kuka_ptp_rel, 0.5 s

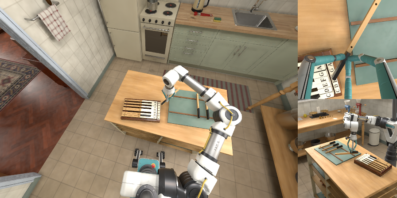R joints 117 31 -98 81 -82 95 0, 627 -112 117, 6 -10 -99, -65 -76 3, 4, tips 0 -12 198, 4 5 197, -4 5 196. Torso joints 225. Base. Camera 186 0 909, 47 5 -88, 10 -99 0

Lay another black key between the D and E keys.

PTP_REL {A1 -1.21, A2 -0.78, A3 4.12, A4 6.53, A5 -0.12, A6 -2.47, A7 -33.51}
GRIP(25.5)
